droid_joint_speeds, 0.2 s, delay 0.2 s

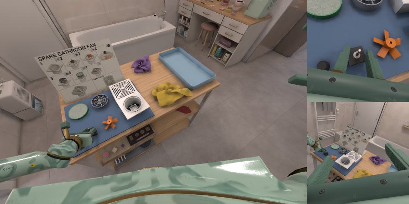R joints -16 48 68 137 -75 87 -75, 277 -320 514, 58 81 -14, 77 -47 43, 110. L joints 37 68 -92 122 0 -62 -65, 369 299 58, 71 -3 -70, -5 -100 0, 32. Torso joints 429. Base. Camera 110 -8 635, 57 -7 -82, -11 -99 0

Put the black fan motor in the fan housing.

[0.00, -0.01, 0.01, 0.00, 0.00, 0.01, 0.00, 0.00, -0.01, 0.00, 0.00, 0.01, 0.00, -0.02, 0.01, 1.00, 0.000, 0.000, 0.000, 0.00]
